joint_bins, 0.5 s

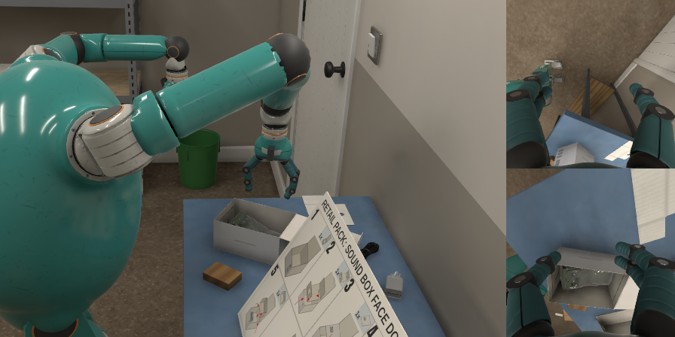R joints 122 41 -121 95 -62 51 -74, 476 -83 105, 1 3 -100, 71 -70 -1, 80, tips 0 -53 145, 12 44 145, -12 44 145. L joints 57 75 -41 108 85 -94 -135, 437 331 121, 0 -1 -100, 100 2 0, 118, tips 0 68 146, 12 -67 147, -12 -67 147. Torso joints 470. Base. Camera -314 -1142 834, 51 73 -46, 83 -55 4

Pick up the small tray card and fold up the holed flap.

111 133 132 103 128 138 85 119 128 136 125 128 124 125 128 124 124 128 128 128 128 128 128 128 239 128 128 128 128 128 128 128 128 128 128 128 128 128
